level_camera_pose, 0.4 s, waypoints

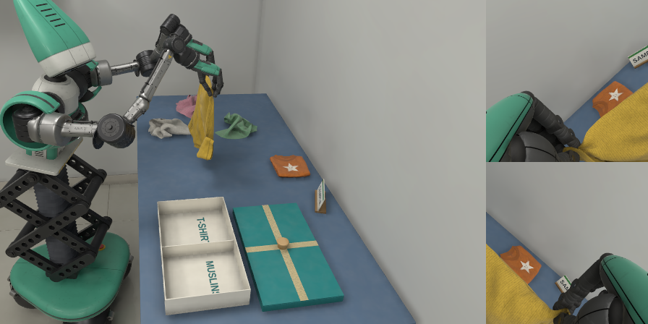R -67 591 1427, 17 98 4, 93 -17 32, 0, tips 14 38 125, 21 50 126, 8 50 126, -12 47 121, -28 49 109. L -106 593 1620, 16 99 3, -99 16 -5, 0, tips 14 -38 124, 21 -53 126, 2 -50 125, -13 -47 121, -28 -49 109. Base. Camera 990, 4 52 85, 100 -7 0
R483648607517598504593483532000t500500500i500500500m500500500r500500500l500500500 L473648655516599503401516495000t500500500i500500500m500500500r500500500l500500500 B500500500

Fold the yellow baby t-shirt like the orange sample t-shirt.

R498648609536593508588464529000t507542476i497475487m497488493 L488648660535594507407535494000t507459476i498526487m503511494l500499500 B500501500
